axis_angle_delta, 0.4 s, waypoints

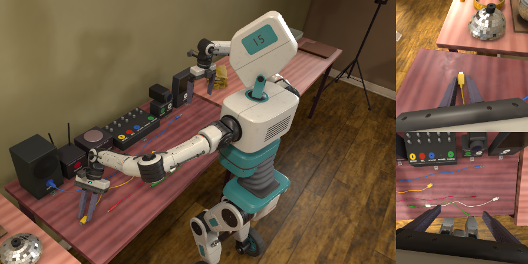R 372 26 298, 0 0 -100, 0 -100 0, 128. L 275 723 18, -26 46 -85, 87 49 0, 27. Base. Camera -583 1074 1180, 52 -59 -61, -68 -72 11

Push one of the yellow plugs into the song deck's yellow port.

right position: 0.0 0.0 0.0
left position: 0.0 0.0 0.0; gripper: 0.0
base: 0.0 0.0 0.0
